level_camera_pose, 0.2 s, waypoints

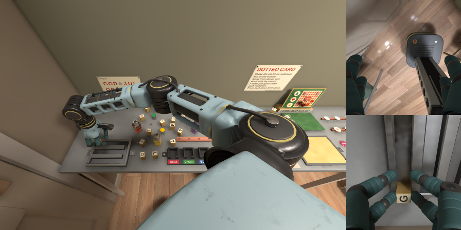R -334 551 306, -4 100 0, 0 0 -100, 16, tips 19 -16 131, 19 16 131, -19 18 131, -19 -17 131. L -344 299 -101, 0 100 0, 70 0 71, 112, tips 19 66 131, 19 -66 131, -19 -66 131, -19 66 131. Base. Head -46 50. Camera 596, 0 77 64, 100 0 0
R417638327496600500500500400016t500500500i500500500m500500500r500500500 L414575225500600500570500571112t500500500i500500500m500500500r500500500 B500500500 E500500

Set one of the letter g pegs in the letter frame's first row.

R417638327495600500500500400020t500496500i500504500m500491496r500509496
